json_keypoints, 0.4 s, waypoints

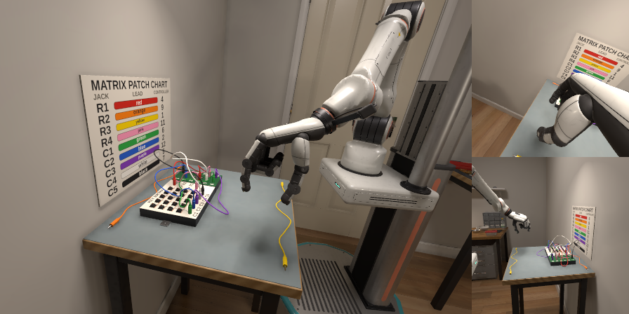R 509 420 180, 19 27 -95, 98 -14 15, 47, tips 22 20 176, 21 113 178, 8 62 105, -14 57 94, -30 55 85. Base. Camera 587 861 413, 0 -94 -34, -100 -3 9
{"arm": {"points": [486.9, 387.9, 293.2, 476.7, 424.6, 174.7, 541.8, 415.3, 184.9], "thumb": [21.5, 19.5, 176.4], "index": [21.3, 112.8, 178.0], "middle": [8.5, 62.0, 105.4], "ring": [-14.1, 57.0, 94.1], "little": [-30.4, 55.2, 84.9]}, "base": [0.0, 0.0, 0.000]}

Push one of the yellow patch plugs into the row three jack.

{"arm": {"points": [432.0, 389.0, 137.6, 408.7, 453.7, 33.8, 474.4, 442.2, 33.3], "thumb": [21.5, 20.2, 176.5], "index": [21.2, 113.0, 177.5], "middle": [8.7, 61.9, 106.1], "ring": [-14.1, 57.0, 94.3], "little": [-29.5, 55.4, 84.4]}, "base": [-0.1, -0.1, 0.001]}
